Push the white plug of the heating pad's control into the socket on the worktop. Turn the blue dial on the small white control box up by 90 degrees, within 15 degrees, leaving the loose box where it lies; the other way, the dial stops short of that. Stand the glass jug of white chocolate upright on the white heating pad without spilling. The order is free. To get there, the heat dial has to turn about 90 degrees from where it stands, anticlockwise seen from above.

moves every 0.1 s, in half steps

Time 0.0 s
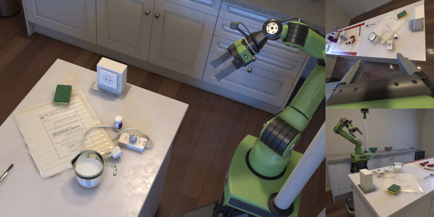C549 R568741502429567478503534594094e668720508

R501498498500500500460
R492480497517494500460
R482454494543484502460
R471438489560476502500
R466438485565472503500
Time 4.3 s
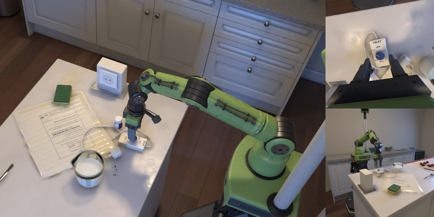C549 R505825495501600500469500405052e552735470

hold
R502500501
R500516500
R500532500
R500536500
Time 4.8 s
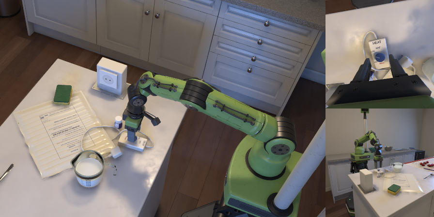C549 R505829495501600500469500405052e551738471

R502530501
R503526502
R502520501
R503510500
R503502500
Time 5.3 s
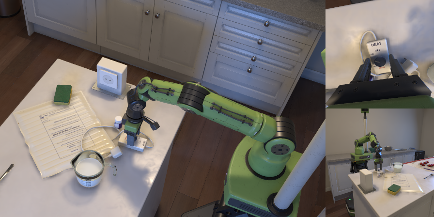C549 R504835495501600500469500405052e550742471

hold
hold
R503498502499500502460
R503498502499500502460
R503496500500500500460
R503496500
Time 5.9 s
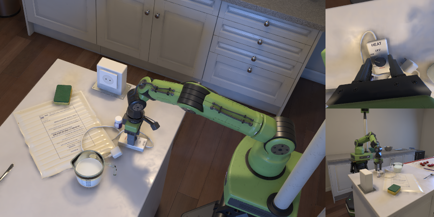C549 R504835495500600500469500405039e550742471

R503498500502500501460
R503498502500500500468
hold
hold
hold
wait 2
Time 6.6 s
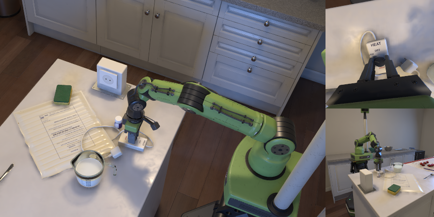C549 R504835495500600500469500405030e550742471

hold
R503502500500492500500
R503506500500478500500
R503506500500446500500
R503506500500416500500
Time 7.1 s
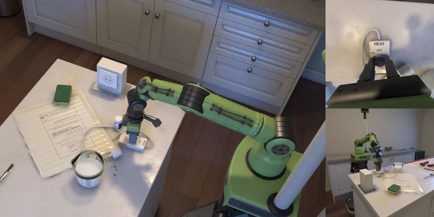C549 R504835495500600500496500400030e549743471

R503506500500400500500
R503506500500396500500e492526494
R503506500500396500500
R503506500500396500500
R503506500500396500500
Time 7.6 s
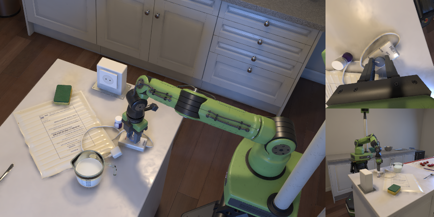C549 R504835495500600500579500438030e548747469

R503506500500404500500
R504506498500438500500
R504506498500476500500
R504506498500494500500
hold
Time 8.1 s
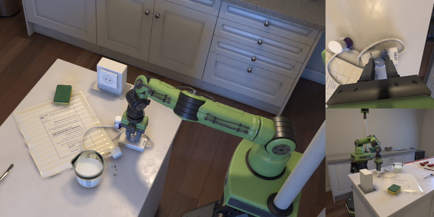C549 R504835495500600500596500471030e547750469

R504506498500500500514
hold
hold
hold
R502492501
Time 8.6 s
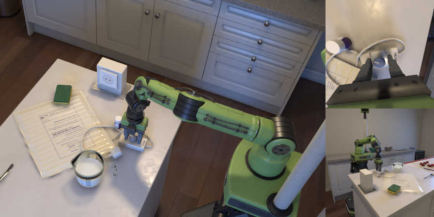C549 R504836495500600500596500471044e547750469

R503464500
R501438498499496502500
R492436494497482508500
R482446487495468514500
R471460479495454521500e507472490
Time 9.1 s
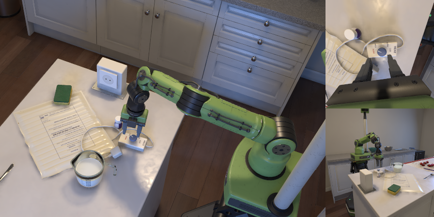C549 R501823493493600497599506487044e549743468

R465468474495444526500
R461474471497440528500
R461476471500440530500e503488492
R460476473503442532500e503488490
R461476471505442534500
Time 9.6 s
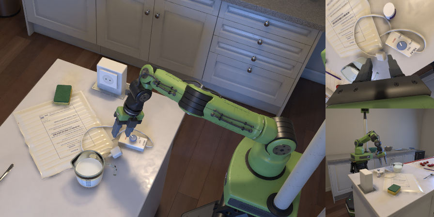C549 R490817485471595487586532539044e550738465

R461474471507442535500
R461476471509444534500e501494498
R462478474513446537500
R462476474516446539500
R463480473517448540500
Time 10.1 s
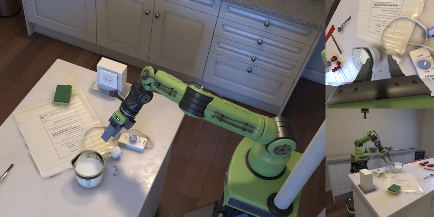C549 R479811477451584476541547578044e550737463

R461480471519450541500
R461480471522452541500
R462478474523454542500
R463480475527458545500
R463482475528460546500
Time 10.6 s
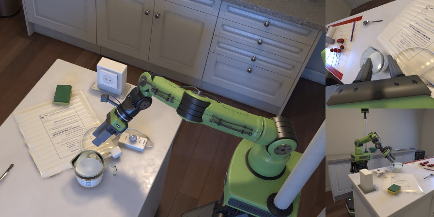C549 R468806470433567467487533594044e549741461

R465486474529462544500e490532487
R467492473526466539500
R474510481517478527500
R483524490509490514500
R494520495e494528495
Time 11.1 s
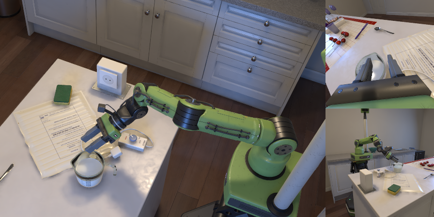C549 R461809464425555462461511592044e547749459

hold
hold
hold
R501518506499500502490
R497538508e494542505
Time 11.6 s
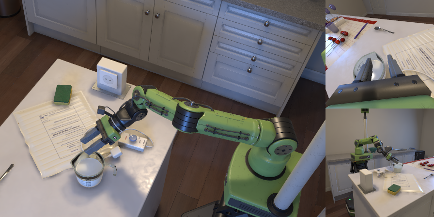C549 R460812465425554462462511592044e546752459

R497542508500500500500e494550498
R499534502e498540493
R500532500e499536494
R501526498e499534492
R503516500e502522494
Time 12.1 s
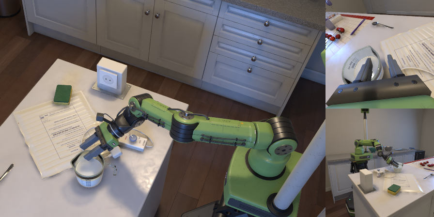C549 R459822465425554462461511592040e545763458

Re500506500
hold
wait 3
R502498504500500500466
hold
hold
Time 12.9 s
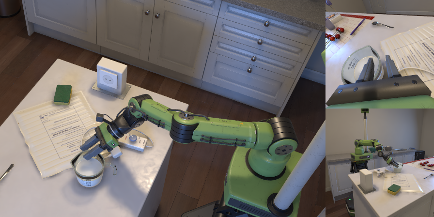C549 R459822465425554462462511592035e545763458

hold
hold
hold
hold
R504500501
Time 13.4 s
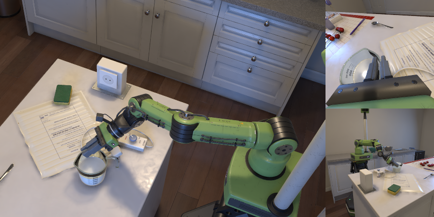C549 R459822465425554462461510592011e545763458

hold
hold
R504488501
R504474501
R503456502499502502500
R501448508499504502500
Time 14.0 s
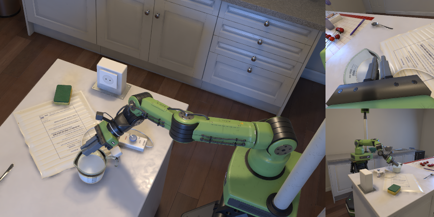C549 R459818466425555464462509592012e545760456

R498456516497512500500
R496468529497520500500
R493478537496526502500
R492486541497528500500
R492490541496530499500
